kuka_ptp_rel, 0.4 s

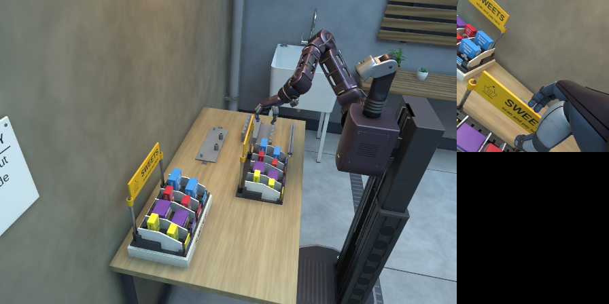R joints 143 31 -117 131 83 -68 100, 421 -44 298, 9 1 -100, 100 -1 9, 45, tips 13 11 104, 20 68 105, 5 68 105, -8 34 55, -18 33 50. Torso joints 673. Base. Camera 343 1122 965, 15 -80 -58, -98 -21 4

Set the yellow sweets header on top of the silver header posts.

PTP_REL {A1 0.43, A2 0.08, A3 0.15, A4 0.74, A5 0.23, A6 -0.15, A7 0.54}
